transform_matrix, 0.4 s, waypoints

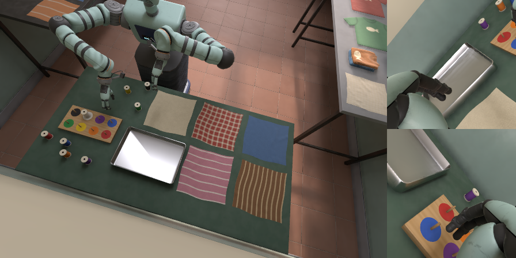R 610 -68 886, 1 0 -100, 99 10 1, 49, tips 13 8 105, 18 70 105, 3 70 105. L 486 161 1013, 0 0 -100, -100 0 0, 81, tips 13 10 103, 18 -89 104, 3 -89 105. Base. Camera 1029 430 1754, -42 -4 -91, -26 96 8
right matrix: -0.104 0.995 0.006 0.610 0.995 0.104 -0.003 -0.068 -0.003 0.006 -1.000 0.886; gripper: 0.049; thumb: 0.013 0.008 0.105; index: 0.018 0.070 0.105; middle: 0.003 0.070 0.105
left matrix: 0.001 -1.000 -0.002 0.486 -1.000 -0.001 0.000 0.161 0.000 0.002 -1.000 1.013; gripper: 0.081; thumb: 0.013 0.010 0.103; index: 0.018 -0.089 0.104; middle: 0.003 -0.089 0.105
base: 0.000 0.000 0.000

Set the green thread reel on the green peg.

right matrix: -0.195 0.981 0.001 0.546 0.981 0.195 -0.002 0.042 -0.002 0.000 -1.000 0.855; thumb: 0.013 0.009 0.105
left matrix: 0.001 -1.000 -0.002 0.486 -1.000 -0.001 -0.001 0.161 0.001 0.002 -1.000 1.013
